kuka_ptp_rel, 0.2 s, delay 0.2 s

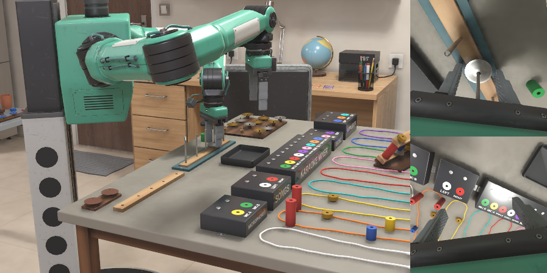R joints 108 68 -95 120 -78 97 -127, 461 -323 245, 0 0 -100, 0 100 0, 110. L joints 86 24 -105 122 79 -78 120, 390 43 32, 0 0 -100, -35 94 0, 54. Torso joints 584. Base. Camera 156 -1776 569, 11 96 -27, 99 -12 -2

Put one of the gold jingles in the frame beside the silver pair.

L: PTP_REL {A1 1.31, A2 0.23, A3 1.38, A4 0.62, A5 1.96, A6 -1.03, A7 -0.07}
L: GRIP(53.1)
